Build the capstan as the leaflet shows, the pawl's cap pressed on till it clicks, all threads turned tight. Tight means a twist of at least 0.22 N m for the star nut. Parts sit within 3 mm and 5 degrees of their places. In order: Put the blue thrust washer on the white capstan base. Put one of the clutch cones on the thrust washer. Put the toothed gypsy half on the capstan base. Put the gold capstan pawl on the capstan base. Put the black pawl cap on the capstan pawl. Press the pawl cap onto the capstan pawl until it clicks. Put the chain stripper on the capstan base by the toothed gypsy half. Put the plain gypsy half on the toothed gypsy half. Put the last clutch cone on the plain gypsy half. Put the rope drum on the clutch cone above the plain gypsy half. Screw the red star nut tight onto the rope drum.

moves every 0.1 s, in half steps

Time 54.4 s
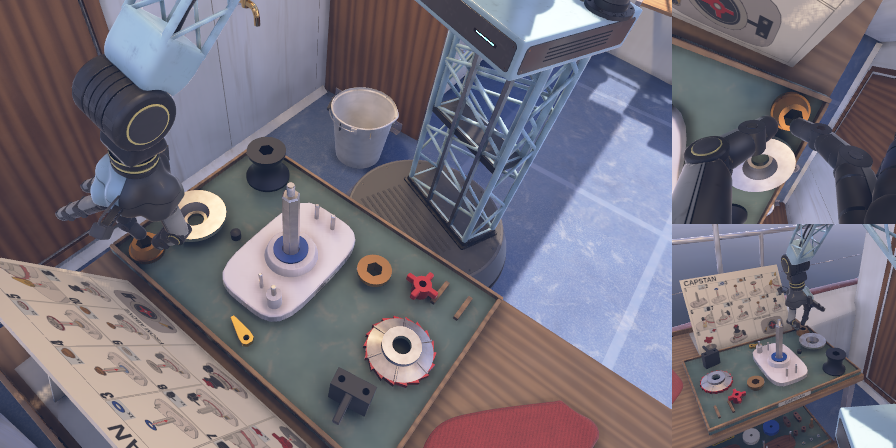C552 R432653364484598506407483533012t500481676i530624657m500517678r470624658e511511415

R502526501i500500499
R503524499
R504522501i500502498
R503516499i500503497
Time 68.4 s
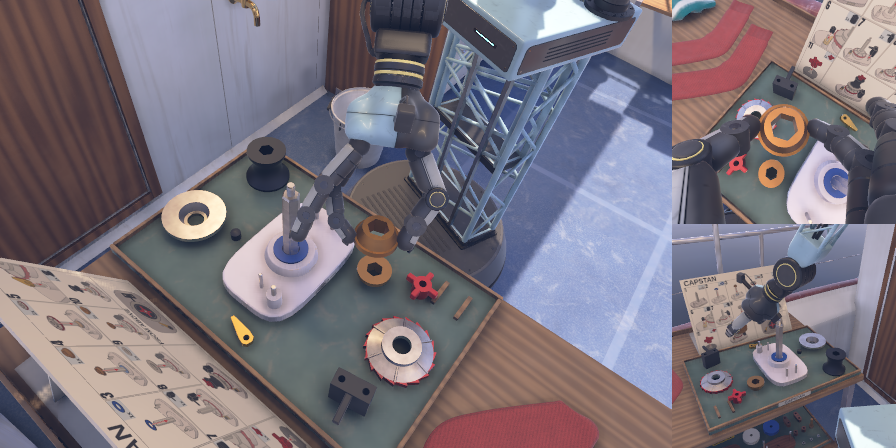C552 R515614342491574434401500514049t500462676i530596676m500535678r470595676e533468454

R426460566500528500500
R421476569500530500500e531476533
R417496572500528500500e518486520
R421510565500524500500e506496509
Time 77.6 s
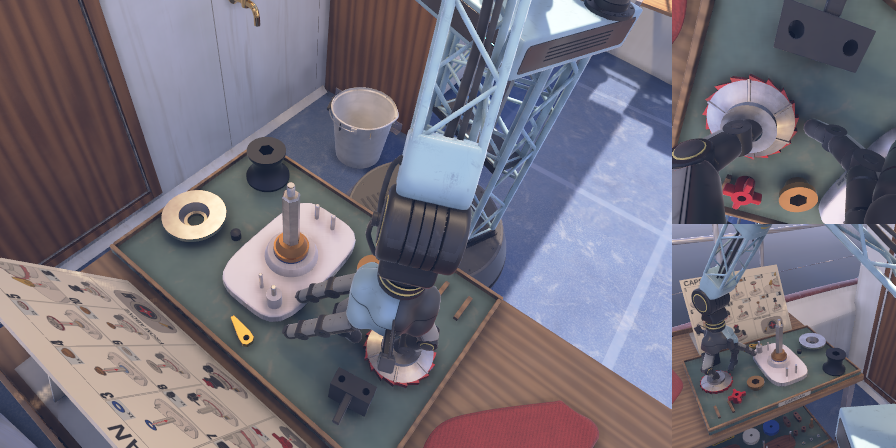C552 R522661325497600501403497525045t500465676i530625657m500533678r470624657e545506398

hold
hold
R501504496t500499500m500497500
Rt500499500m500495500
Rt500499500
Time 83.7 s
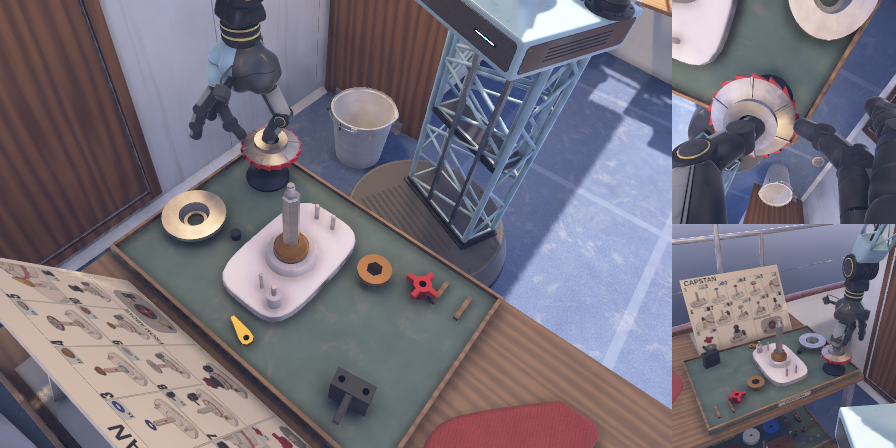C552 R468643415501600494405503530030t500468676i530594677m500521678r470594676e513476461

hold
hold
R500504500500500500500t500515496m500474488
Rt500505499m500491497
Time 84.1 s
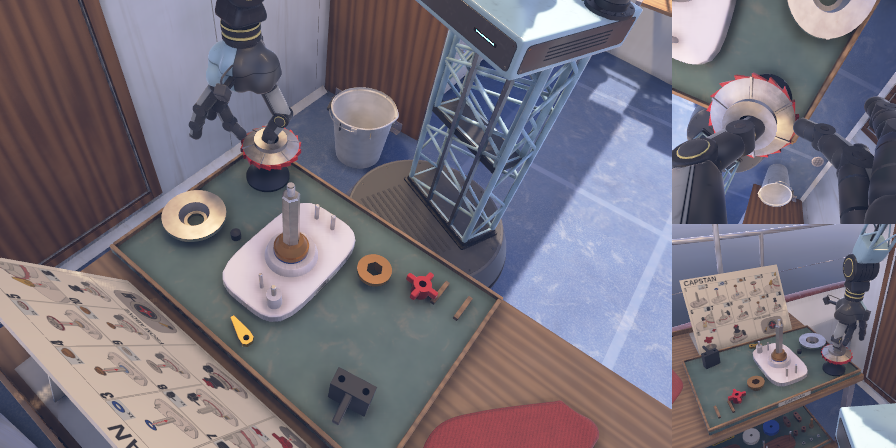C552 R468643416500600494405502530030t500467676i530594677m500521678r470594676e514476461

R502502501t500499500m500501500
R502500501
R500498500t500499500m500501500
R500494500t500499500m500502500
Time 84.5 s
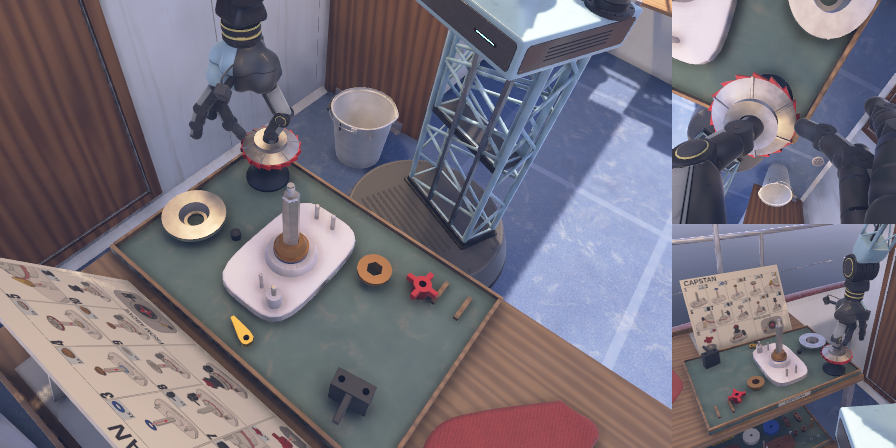C552 R468643416501600494405503530033t500466676i530594677m500522678r470594676e514476461

R500490500t500497500m500504500
R500484500m500503500
R500476500i500504498m500503500r500504498
R502470501t500501499i500516491m500505500r500516492
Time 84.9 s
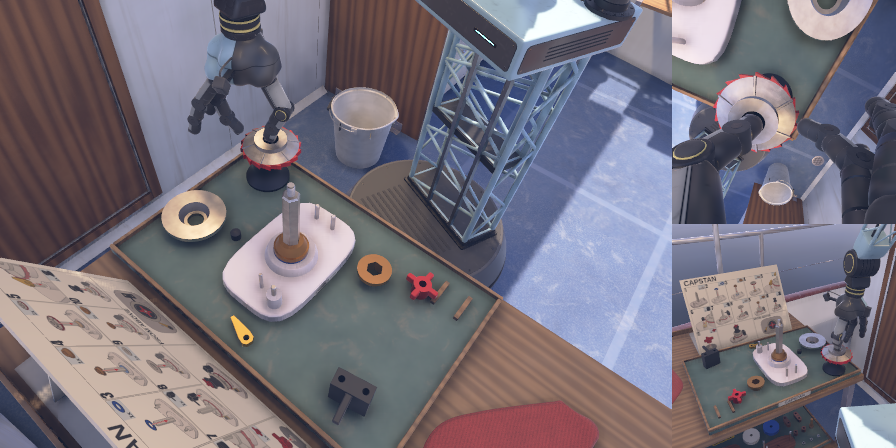C552 R468639416501600494405503530039t500463677i530596676m500526678r470596675e515474462

R503464499t500502499i500520488r500517491
R503462499t500503499i500516490r500516490
R501472498t500503500i500514490r500514490
Rt500503500i500510492r500513490
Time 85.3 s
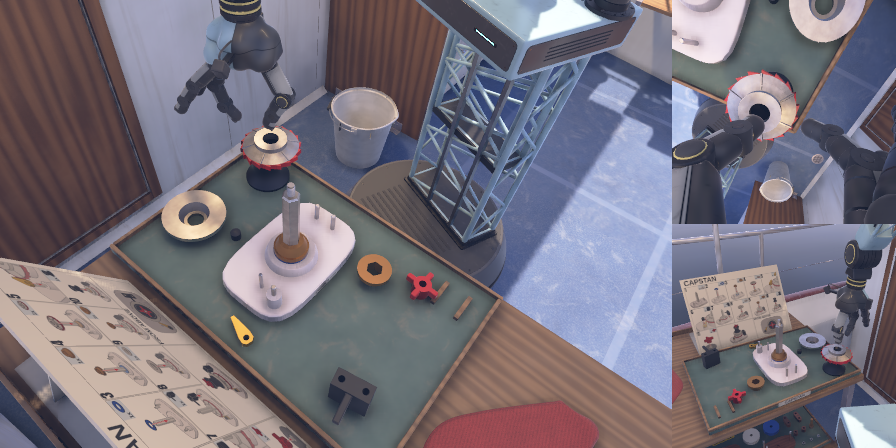C552 R469633416501600494405503530040t500466676i530618662m500529678r470618663e520471465

Ri500508493
Ri500505496r500504496
Rt500499500m500502500r500502498
Rt500495500m500505500
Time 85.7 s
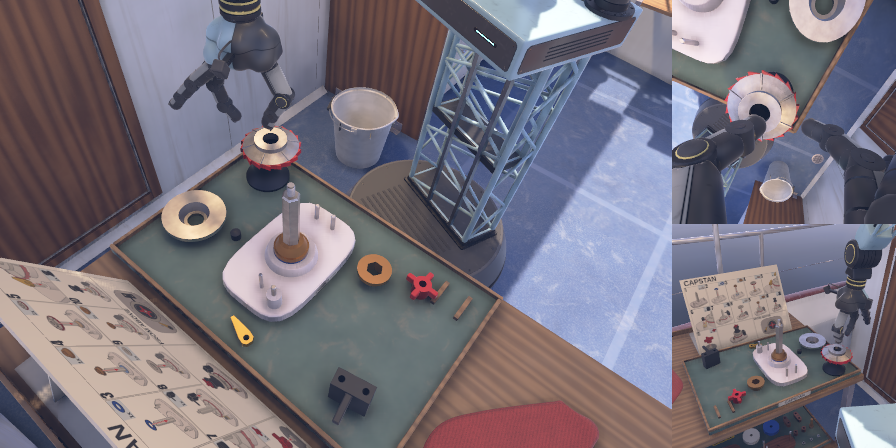C552 R468633415501600494405503530040t500467676i530624657m500530678r470624658e520471465

Rt500492500m500508500
Rt500489500m500510500
Rt500488500m500511500
Rt500488500m500512500
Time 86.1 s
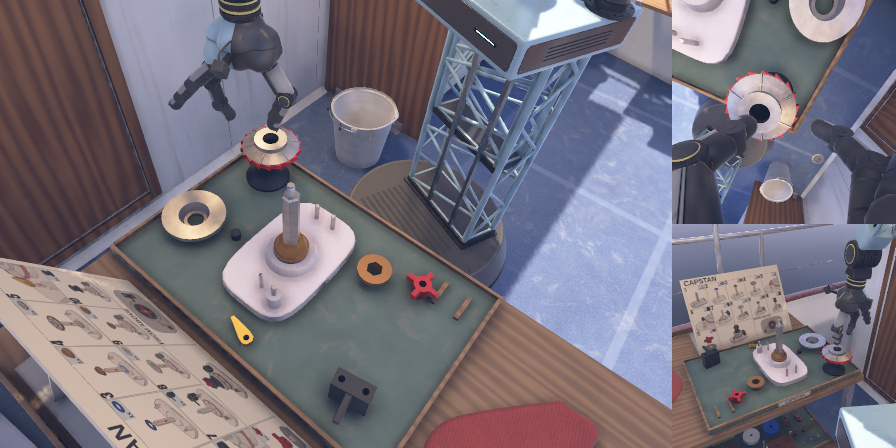C552 R468633415501600494405503530063t500456676i530624657m500542678r470624657e520471465

Rt500488500m500512500
Rt500488500m500512500
Rt500488500m500512500
Rt500487500m500512500
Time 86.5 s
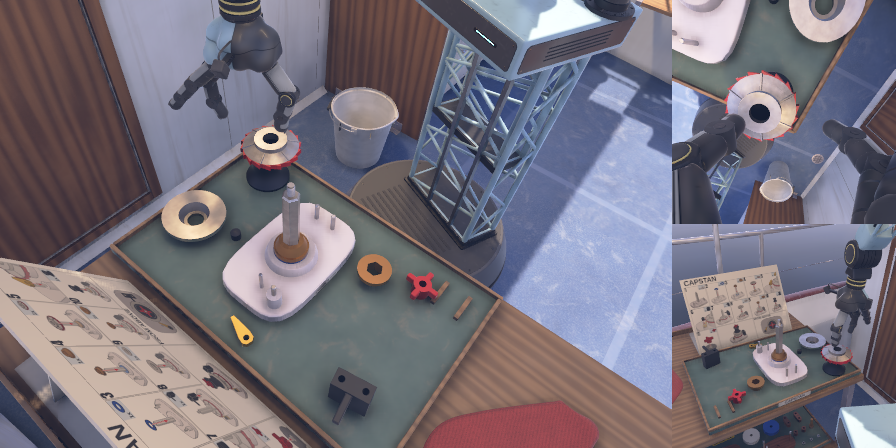C552 R468633415501600494405503530091t500443676i530624657m500557678r470624657e520471465

Rt500487500m500512500
Rt500487500m500511500
Rt500487500m500511500
Rt500489500m500511500
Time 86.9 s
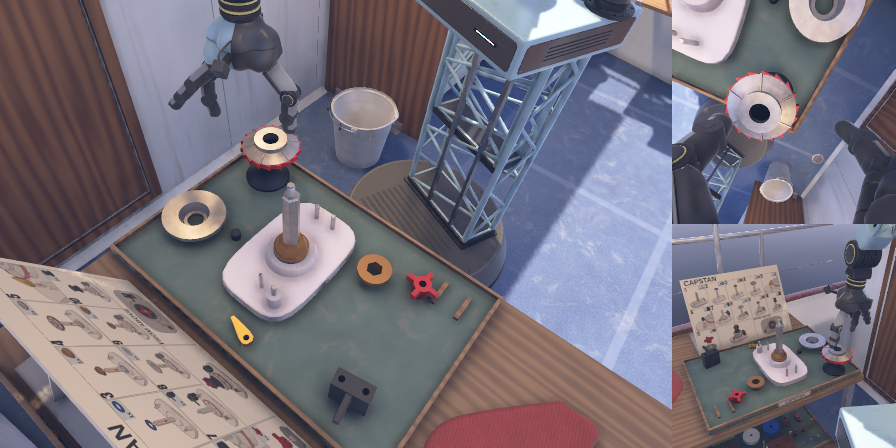C552 R468633415501600494405503530119t500428676i530624657m500571678r470624657e520471465

Rt500488500m500511500
Rm500511499
Rt500489500m500511500
Rt500488500m500511500
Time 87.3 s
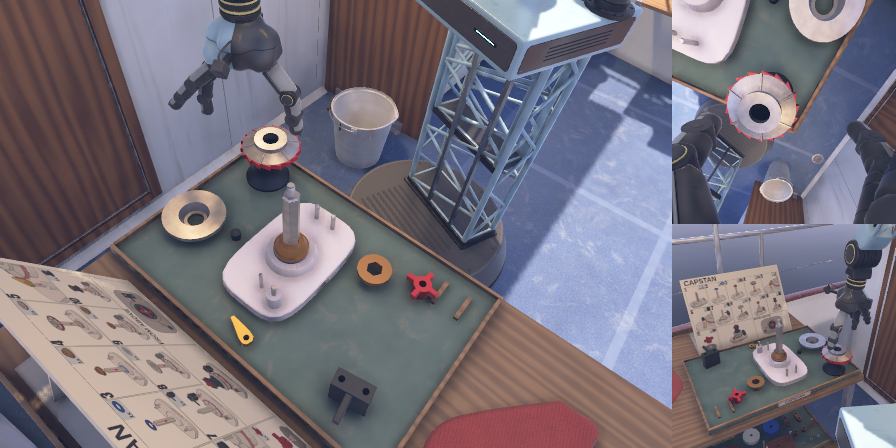C552 R468633415501600494405503530147t500415676i530624657m500585678r470624657e520471465

Rt500491500
Rm500503500
R504502501494498501500t500510500m500495500
R512506501482494505500m500491500e500492532
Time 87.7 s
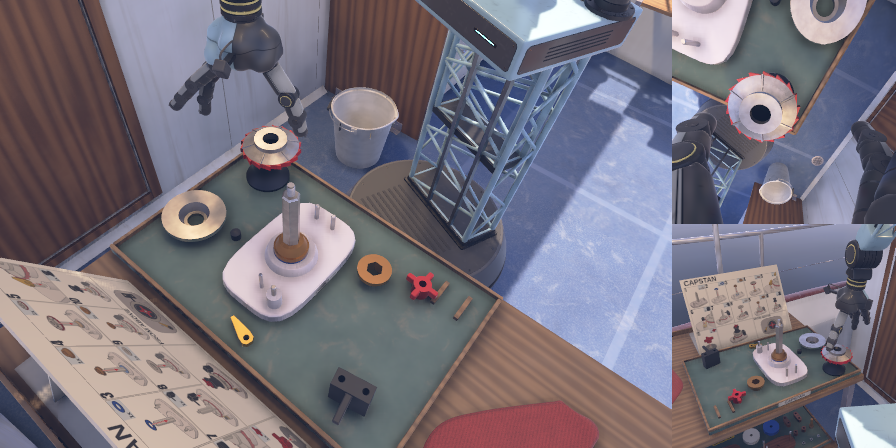C552 R469633415501600491404503529149t500414677i530624657m500587679r470624657e520471465

R517508504474492509500t500510499m500489499e497490551
R515506503474494509500t500508499m500490499e488494560
R511504502477494506500t500503500m500499500
R509504501479494505500t500505502i500497503m500489503r500497503
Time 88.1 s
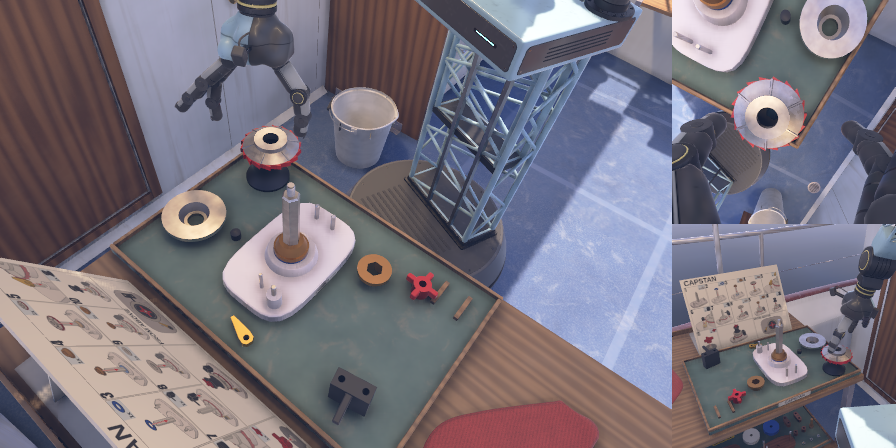C552 R472634415496597475403502523132t500423676i530624657m500578678r470624657e517470476

R508504503479496505500t500496499i500501500m500497500r500501500
R511504502479496505500t500500499
R506504502479496505500t500502499i500501499m500501499
R506504502481496504500t500506501i500499501m500492501r500499500
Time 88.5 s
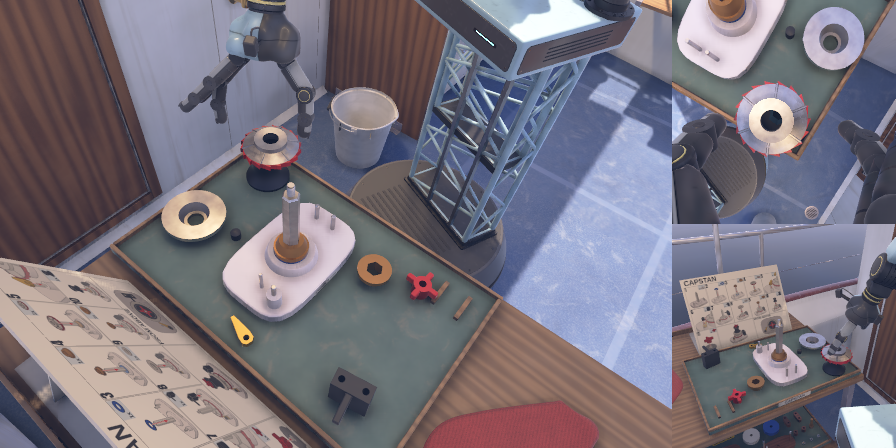C552 R473635416493592462402501520126t500423676i530624658m500573678r470624658e511472490

R508504503481494504500t500501500i500501499m500500499r500501499
R509504501479494505500t500501500m500499500
R508506503478494504500t500500499m500504499r500505496
R509508501476494503500
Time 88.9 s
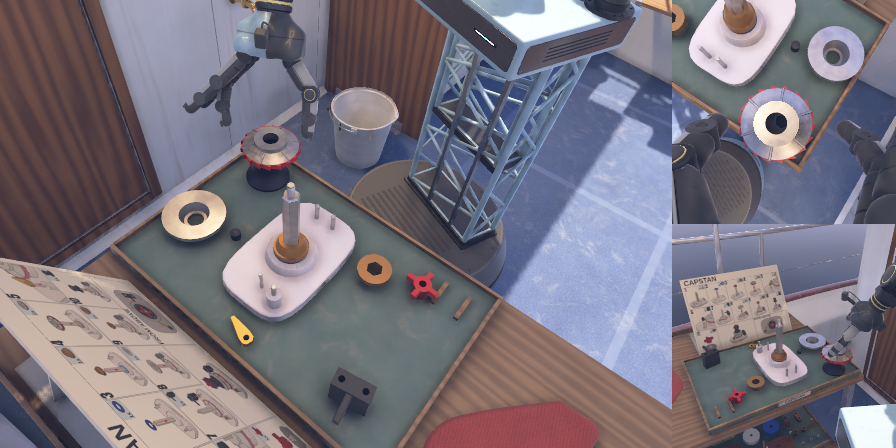C552 R475636416492586450401500516123t500425676i530623658m500571678r470624658e502479509

R512508501473494504500r500502498
R512506501475496505500
hold
hold
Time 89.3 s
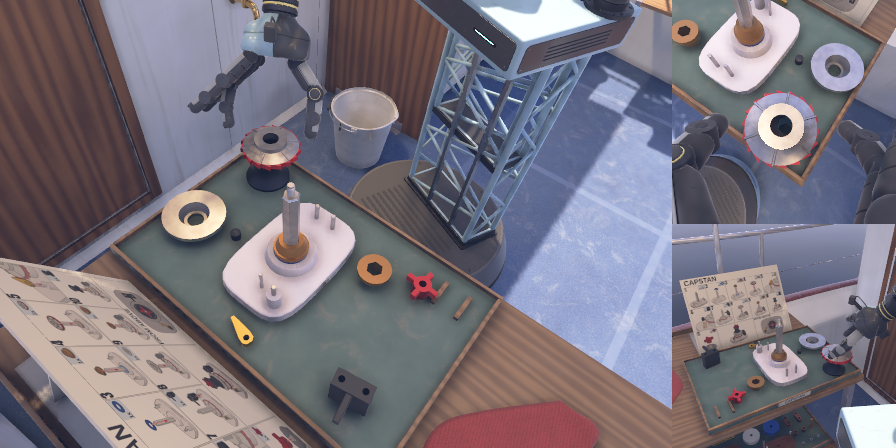C552 R477637416492579439401500513123t500425676i530623658m500572678r470625657e494492528

hold
hold
R504504505
R507510505
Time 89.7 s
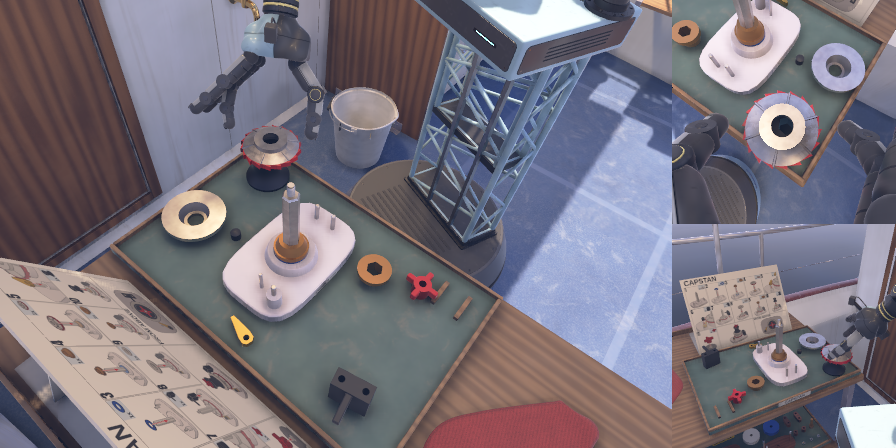C552 R477638416492579439401500513123t500425676i530623658m500572678r470625657e494493529

R506524499
R500536493
R497540491
R498534492
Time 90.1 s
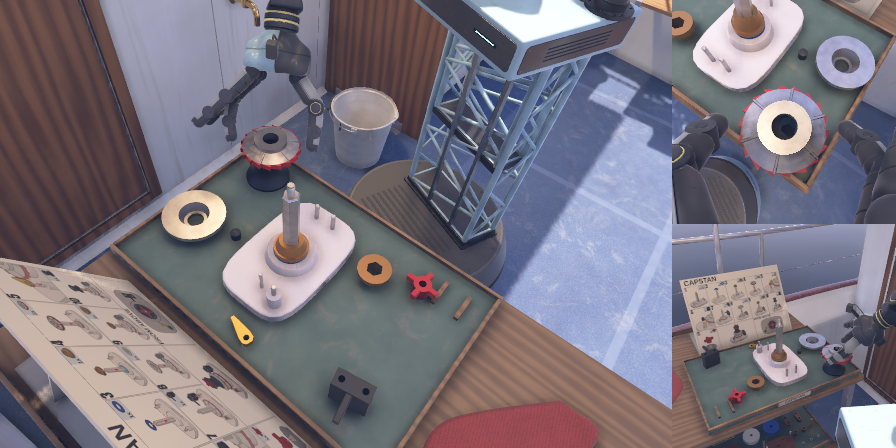C552 R477645414492579439401500513124t500425676i530623658m500572678r470625657e488498528

R499524497
R501518498
R500510500
R502506501
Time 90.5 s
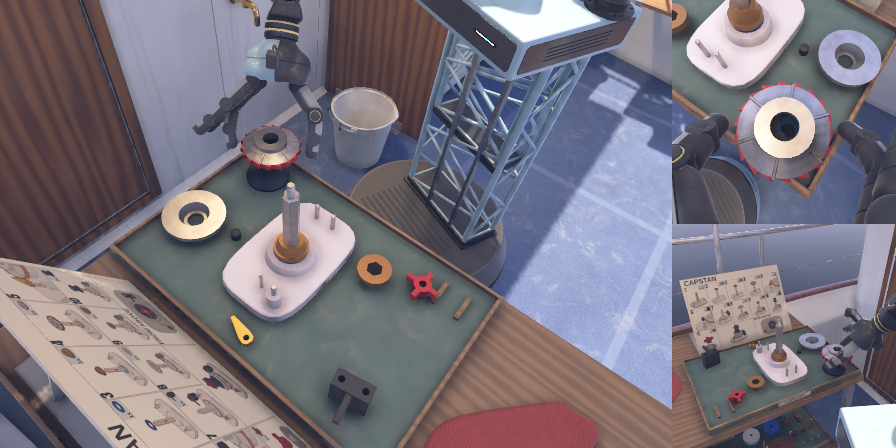C552 R477648414492579439401500513124t500425676i530623658m500572678r470625657e485502527

hold
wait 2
Rt500504500m500496500
R500500500500498500500t500506500m500495500
Rt500505500m500495500
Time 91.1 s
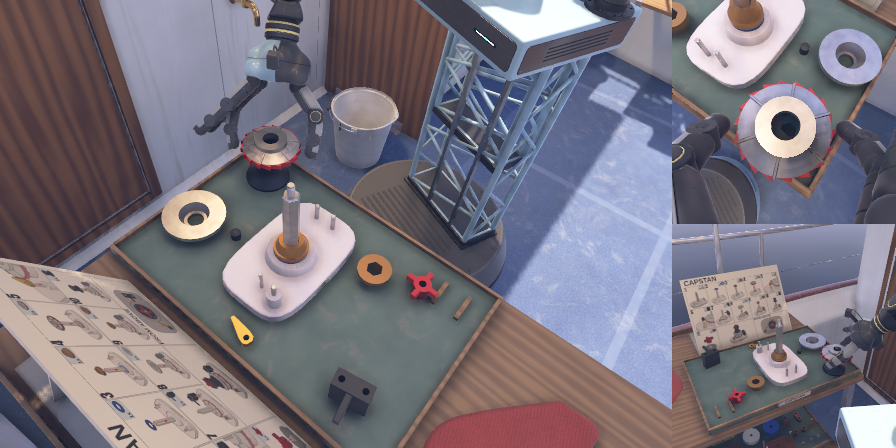C552 R478648414492579439401500513118t500428676i530623658m500569678r470625657e485502527

R500500500500500500500m500495500
Rt500502500m500495500
Rt500502500m500495500
Rt500503500m500499500
Rt500504500
Rt500504500
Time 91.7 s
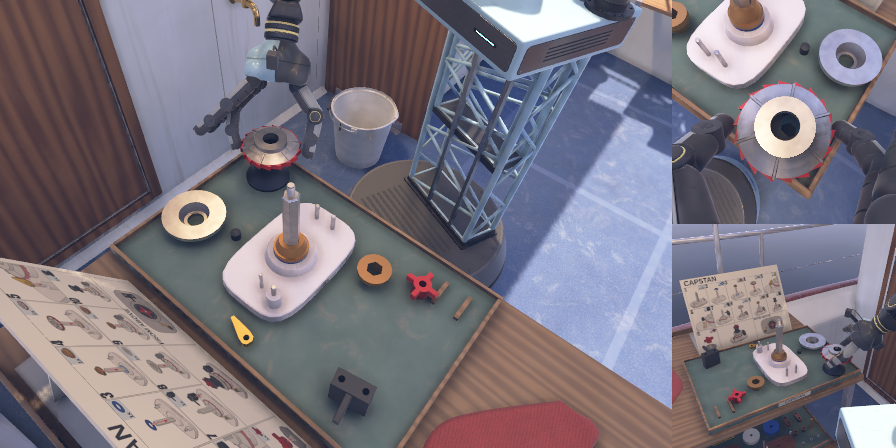C552 R477648414492579439401500513109t500433676i530623658m500565678r470625657e485502527

Rt500504500
hold
Rt500506501i500500499m500487501r500497503
R500496500t500514501i500496503m500474500r500493506
R500492500t500521500i500493506m500463497r500493506
R500484500i500493505m500465497r500492506
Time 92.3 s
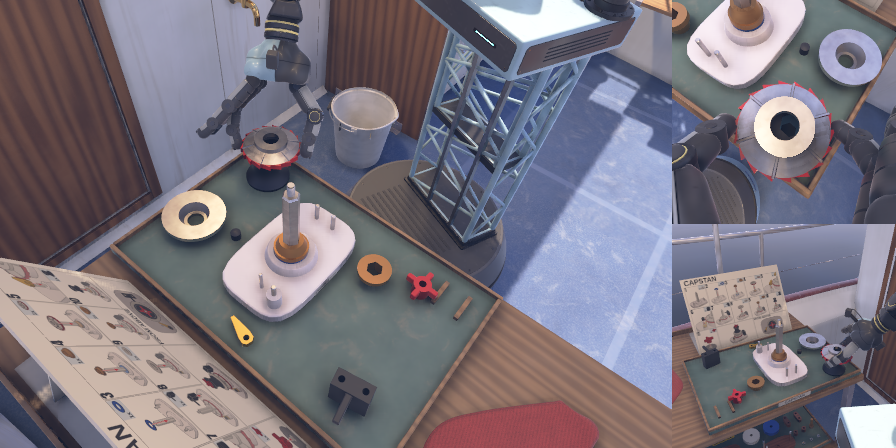C552 R477648414492579439401500513104t500435676i530616664m500562678r470620661e485502527

R501472498t500523499i500495504m500465496r500492506
R503444488500502500500i500495503r500492506
R507414476500504500500i500493504r500492505
R512396462500508500500i500495503m500466497r500492505
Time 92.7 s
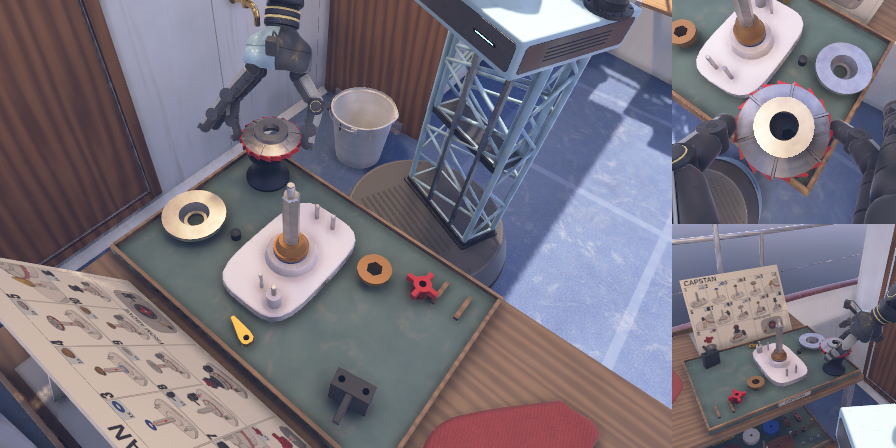C552 R478638412491579439401500514103t500435676i530609669m500562678r470610668e492493525

R513396456499510502500i500493504r500492505
R515400447499512502500i500493504r500492505
R513406439500512500500
R519418426498514499500i500495502r500496502
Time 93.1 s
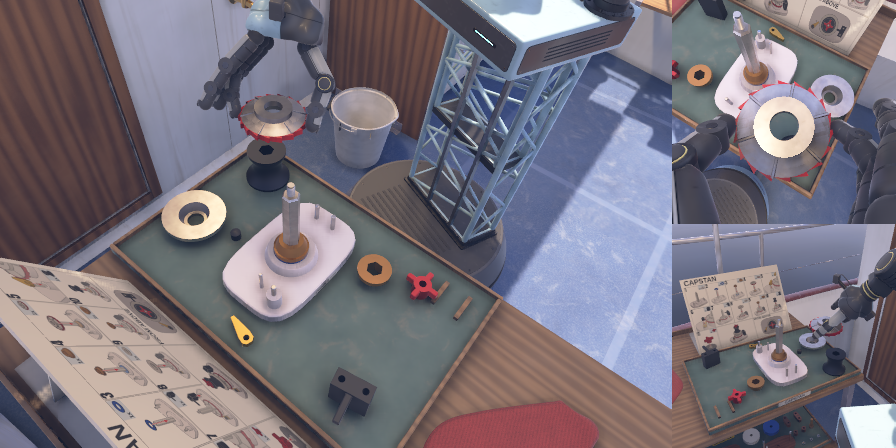C552 R480619401486579441403500523103t500435676i530601674m500562678r470601674e509475514

R520434417498514499500
R521456417500512500500i500496501r500498501
R519472423499510502500i500496502r500498501
R518486428499508502500e514494430
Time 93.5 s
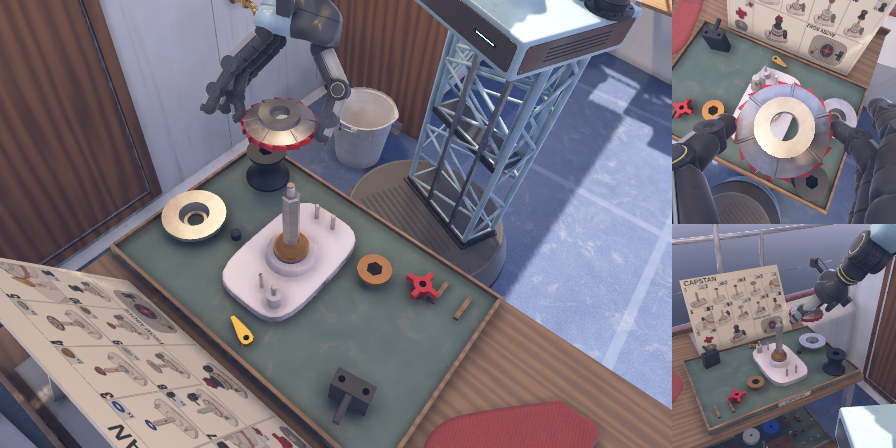C552 R485609384481579442405500531103t500435676i530596675m500562678r470598675e520466496

R516494431500508500500
R515502428500508500500e496506432
R519510430499506502500e488516436
R515524447499506502500
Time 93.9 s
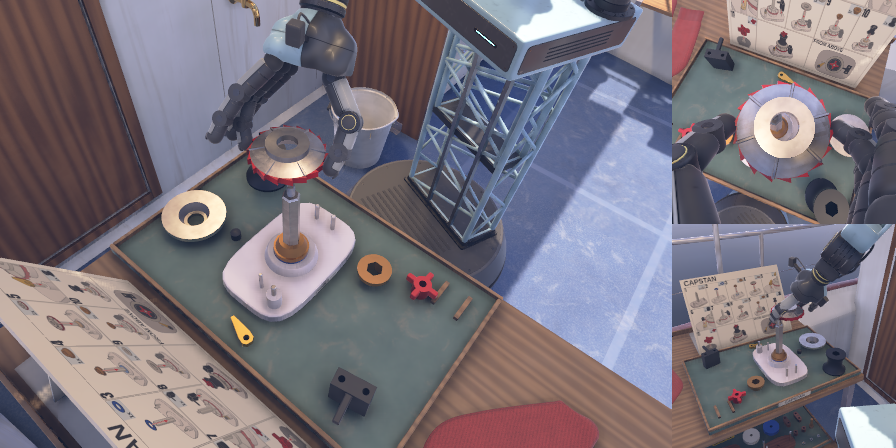C552 R488611369478579443407500536103t500435676i530594677m500562678r470598676e519467482

R508528467500504500500
R507518483
hold
hold
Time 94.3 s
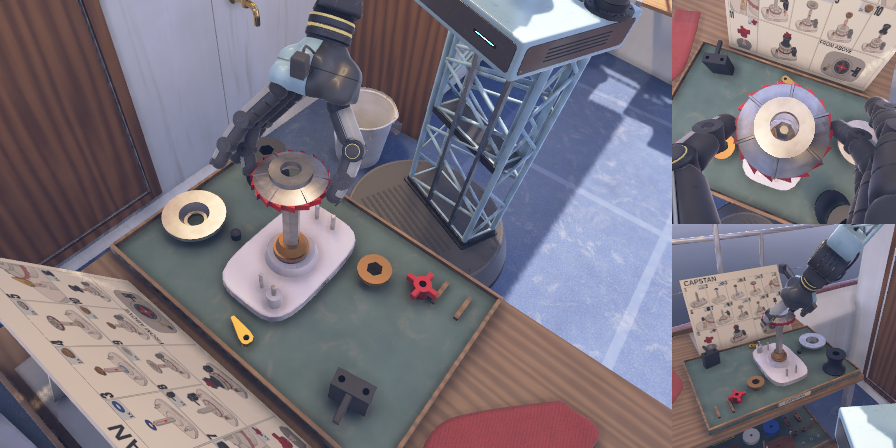C552 R489615364477579443407500538103t500435676i530594677m500562678r470598676e516471476

hold
hold
R500510500
R497526501502500501500
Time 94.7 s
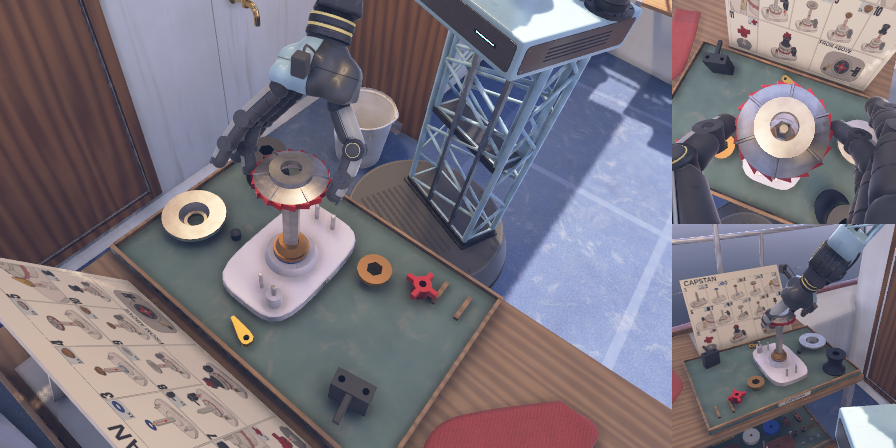C552 R489616365477579443407500538103t500435676i530594677m500562678r470598676e515472476

R497538501
R500538500
R503528502
R501520503
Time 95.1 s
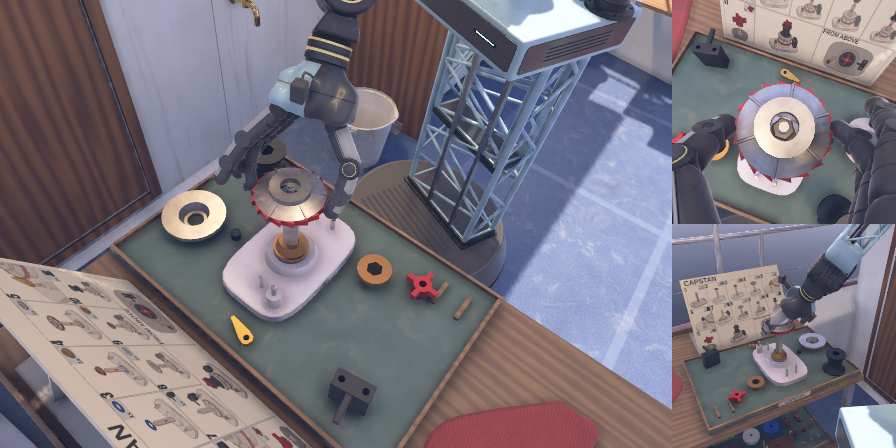C552 R488624364476579444407499538103t500435676i530594677m500562678r470598676e506478474

R502514501
R501512503
R501518503
R501528503
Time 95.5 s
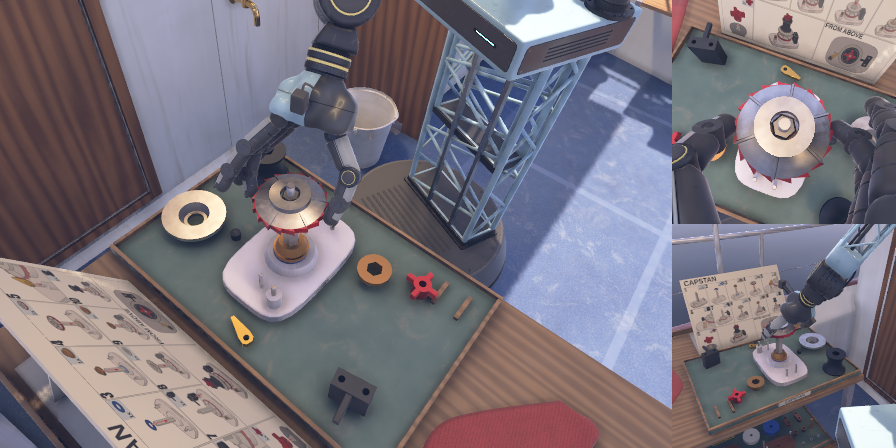C552 R489628364476579444407499538103t500435676i530594677m500562678r470598676e502482473

R500546500
R501558503
R501568503
R501570503
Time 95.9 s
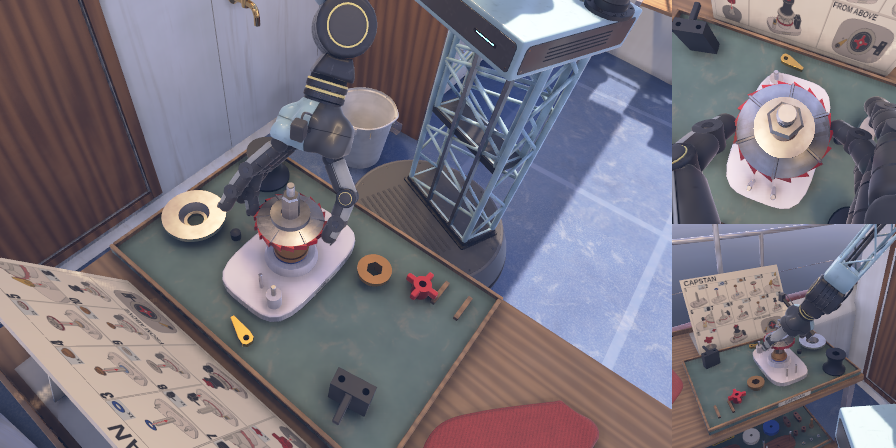C552 R489641364477579444407499538103t500435676i530594677m500562678r470598676e491493471

R501556503
R501540503
R502524501
R502516501
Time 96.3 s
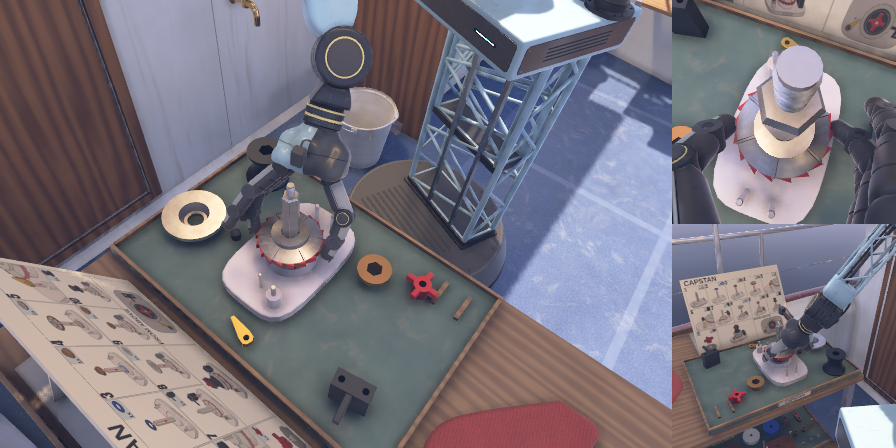C552 R488651364476579444407499538103t500435676i530594677m500562678r470598676e483504469

R502508501
R501502503
hold
hold
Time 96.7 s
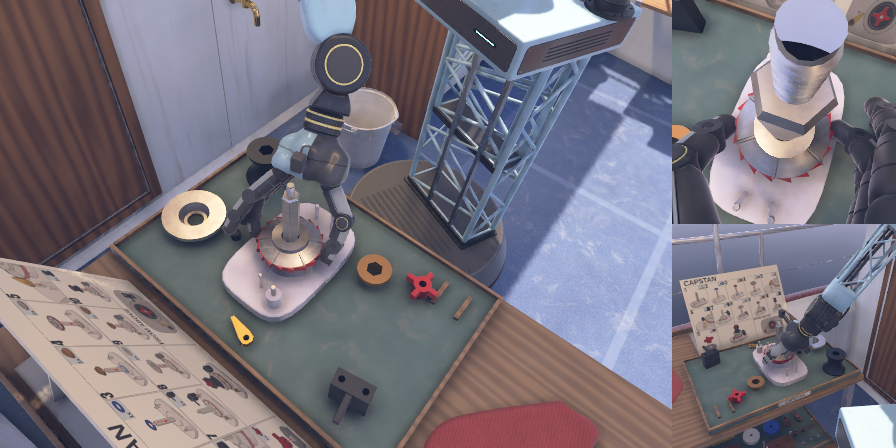C552 R488653364476579444407499538103t500435676i530594677m500562678r470598676e481506469

hold
hold
R500498500t500517500m500474498r500499500
Rt500506500m500491500
Rt500499500m500501500r500501500
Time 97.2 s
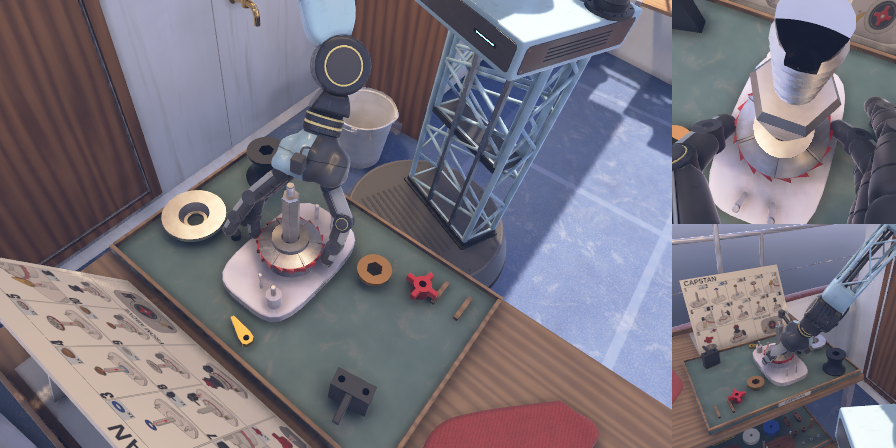C552 R488654364476579444407499538105t500434676i530594677m500563678r470596676e481506468

R501494503r500501500
R503490507m500501500
R505486511t500499500
R508472517t500498501m500502500
